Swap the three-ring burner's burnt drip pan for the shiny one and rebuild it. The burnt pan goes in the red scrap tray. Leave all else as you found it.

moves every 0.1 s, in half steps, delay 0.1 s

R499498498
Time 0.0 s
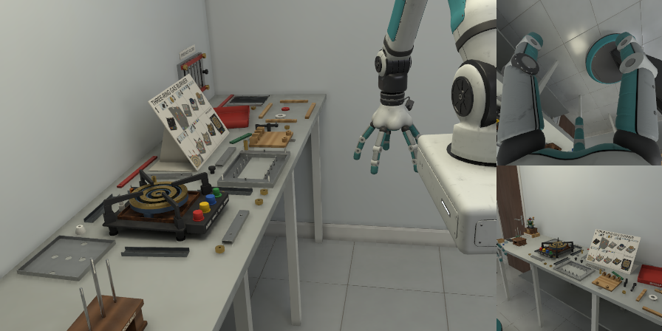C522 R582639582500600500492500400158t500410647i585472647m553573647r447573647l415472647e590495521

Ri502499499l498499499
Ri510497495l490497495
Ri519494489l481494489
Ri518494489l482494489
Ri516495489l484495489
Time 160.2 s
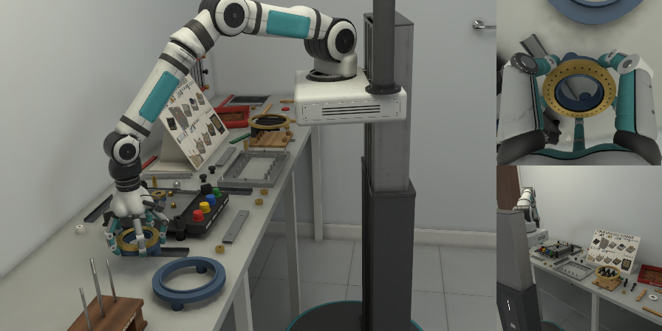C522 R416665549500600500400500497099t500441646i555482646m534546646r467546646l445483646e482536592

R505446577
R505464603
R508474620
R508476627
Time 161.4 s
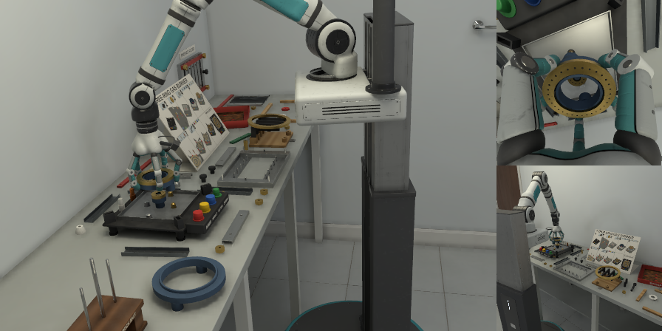C522 R419655610500600500400500497099t500441646i555482646m533546646r466546646l445482646e483513623

R504542502
R503532501
R503514501
hold
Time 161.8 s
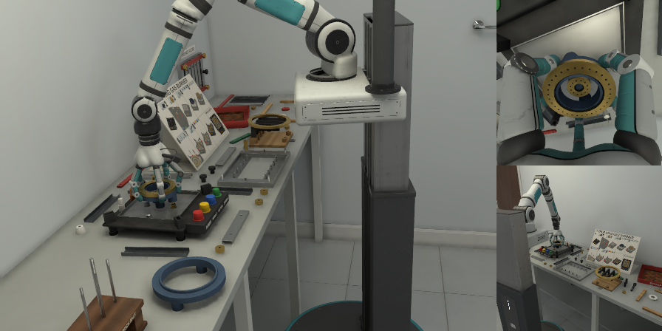C522 R419664611501600500400501497099t500441646i555482646m533546646r466546646l445482646e479519623

hold
hold
R501496502
R499498503
R500502504500498500500
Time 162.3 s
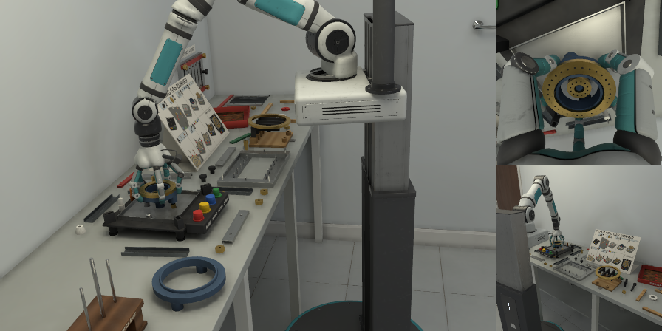C522 R419664611500600500400500497099t500441646i555482646m533546646r466546646l445482646e479519623

R502506503
R504506502
R503506501
R503506501
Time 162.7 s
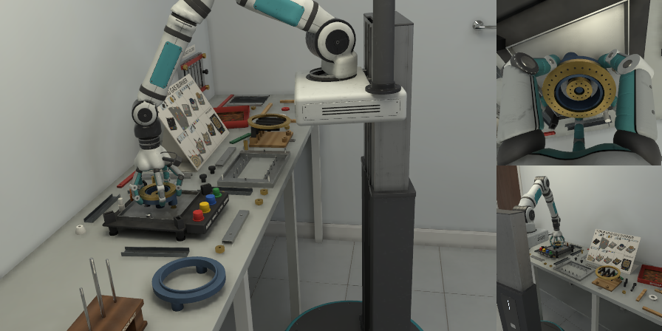C522 R419666611500600500400500496099t500441646i555482646m533546646r466546646l445482646e478521623

R504506502
R502504503
hold
hold
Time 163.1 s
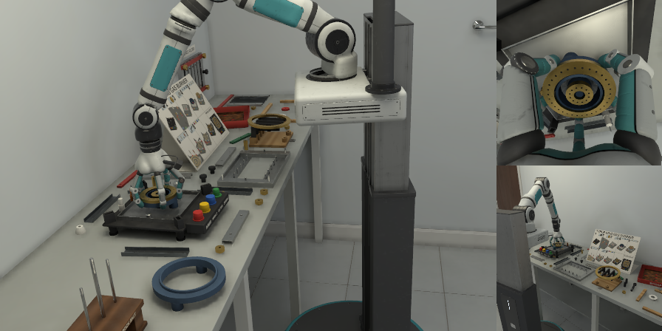C522 R419669611500600500400500496099t500441646i555482646m533546646r466546646l445482646e477523622

hold
R503500501t500519497i471510493m481476493r518475493l530509493
Rt500501500i500500501m500500501r500500501l500500501
Rt500499500i501500500m500501500
Rr500501500l499500500
Rt500499500m500500499
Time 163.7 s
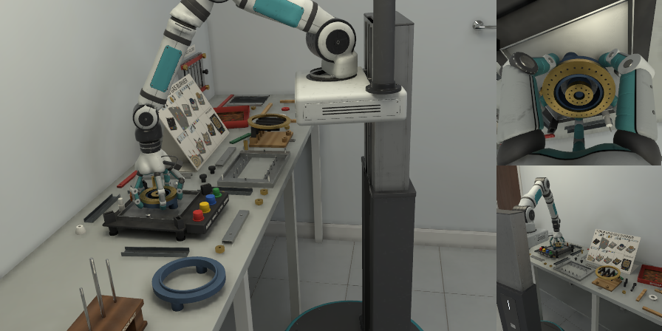C522 R419669611500600500400500496104t500439647i557481647m535548647r465548647l443481647e476523622

Ri501500500r500500499
Rt500496500i504499500m503503500r498503500l497499500
Rt500493500i508497500m506507500r495507500l493498500
R504486502i506498500l493497500
R501470502t500501500i501500500m501501500r499502500l499499500
R503450501t500499500i501500500m501501500r499502500l499499500
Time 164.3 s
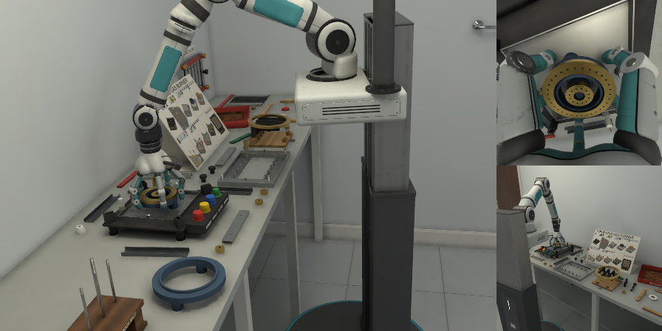C522 R419668611500600500400500496117t500433647i563479647m539554646r461553647l437480647e477522622

R505438497t500496500i504499500m502503500r498504500l496499500
R507444481500502500500t500491500i508497500m505507500r495507500l492498500
R515460463500504500500t500490500i510497500m506509500r494509500l490497500
R523480439500506500500t500489500i511496500m507509500r493509500l489497500
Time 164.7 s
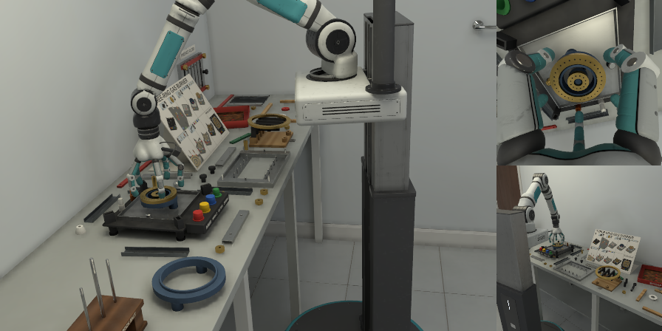C522 R420656608500600500400500497128t500428647i568478647m542558647r458558647l432478647e483514621

R530494416500508500500t500488500i511496500m507509500r493509500l489496500
R537504400500510500500t500489500i511496500m507509500r493509500l489496500
R540506390500512500500t500491500i511497499m507510499r494509499l489496499
R542506389497512499500t500489497i510497497m506509497r494509497l489497497
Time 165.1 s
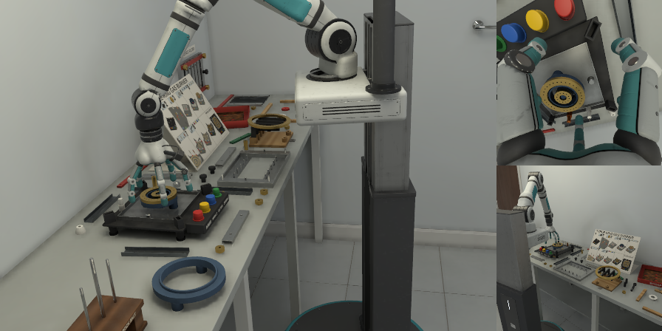C522 R426656589500600501400500504157t500413647i582473647m551570647r449570647l418473647e487514610

R540506390497512499500t500489495i510497495m506509495r494509495l490497495
R539506389498510501500t500489493i509497494m505507494r494508494l491497494
R541504388500510500500t500493496m504505496
R541504388500512500500t500497498
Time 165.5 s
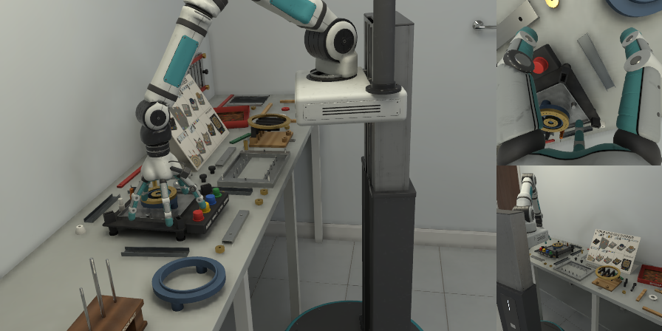C522 R433657567500600500401500512158t500402642i592470643m557578643r443579643l408470643e490516600

R539506389498512501500r499501499
R540506390497510499500
R539504391497510499500
R537506397500510500500
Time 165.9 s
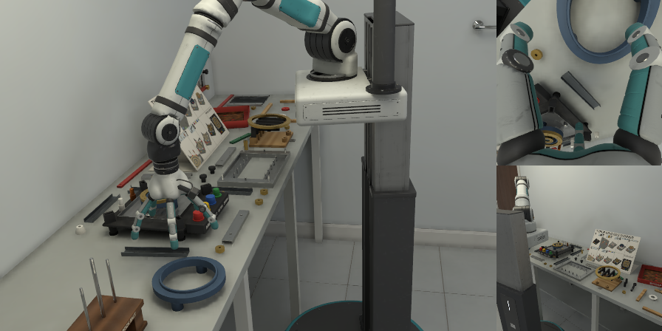C522 R442659539500600501402500521158t500399640i596469640m559581640r441581640l404469640e495523585

R535510405498510501500
R527524429497508499500
R519536455
R511538479500502500500
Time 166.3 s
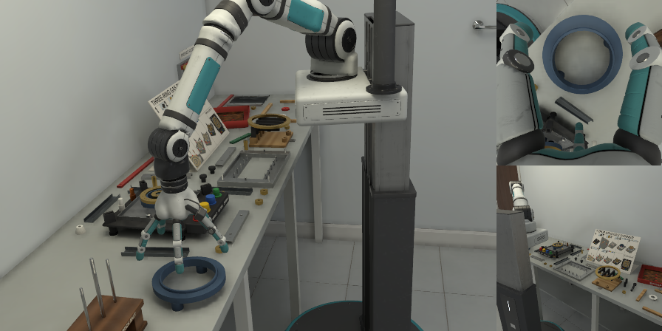C522 R449663521500600501404500527158t500399640i596469640m559581640r441581640l404469640e498532576

R505530492
R502516499498500501500
hold
hold
